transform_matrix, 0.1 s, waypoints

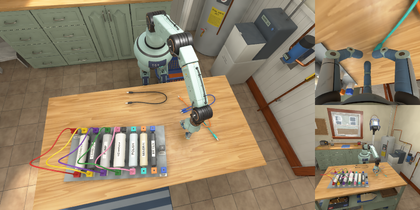R 669 71 49, 4 -7 -100, 81 59 -1, 24, tips 0 -20 133, 17 10 133, -17 10 133. Base. Camera 884 -197 937, -42 12 -90, 19 98 4
matrix: -0.586 0.809 0.037 0.669 0.806 0.587 -0.071 0.071 -0.080 -0.012 -0.997 0.049; gripper: 0.024; thumb: 0.000 -0.020 0.133; index: 0.017 0.010 0.133; middle: -0.017 0.010 0.133
base: 0.000 0.000 0.000

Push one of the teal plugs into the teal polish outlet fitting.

matrix: -0.575 0.817 0.046 0.685 0.814 0.576 -0.073 0.105 -0.086 -0.005 -0.996 0.022; gripper: 0.026; thumb: 0.000 -0.021 0.133; index: 0.019 0.011 0.133; middle: -0.018 0.011 0.133
base: 0.000 -0.001 0.000
